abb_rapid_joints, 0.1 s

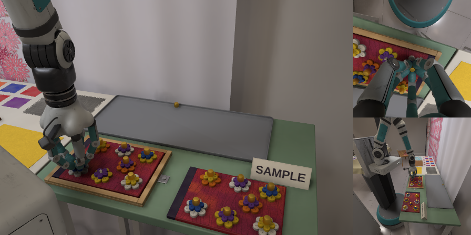R joints -32 22 142 -1 16 -42, 331 167 44, 0 0 -100, 27 96 0, 12, tips 0 -14 146, 14 -4 146, 9 11 146, -8 11 146, -12 -4 146. Torso joints 695. Base. Camera 65 -366 491, 63 56 -53, 65 -76 -3
MoveAbsJ [-31.6,22.4,141.9,-0.7,15.6,-41.8], vmax, fine, tool0;
g_MoveTo 11.7;
Set_thumb [0.0,-13.7,145.9];
Set_index [13.7,-4.1,146.3];
Set_middle [9.0,11.0,145.8];
Set_ring [-8.5,10.5,145.8];
Set_little [-12.5,-4.4,146.1];
Set_torso [695.5];
Set_base [0.0,0.0,0.0];

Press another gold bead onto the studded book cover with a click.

MoveAbsJ [-31.6,22.7,141.9,-0.6,15.3,-41.9], vmax, fine, tool0;
g_MoveTo 13.7;
Set_thumb [0.0,-13.7,145.7];
Set_index [14.0,-4.1,145.5];
Set_middle [9.4,11.4,144.9];
Set_ring [-8.9,10.8,145.1];
Set_little [-12.7,-4.4,145.3];
Set_base [-0.2,-0.1,0.0];
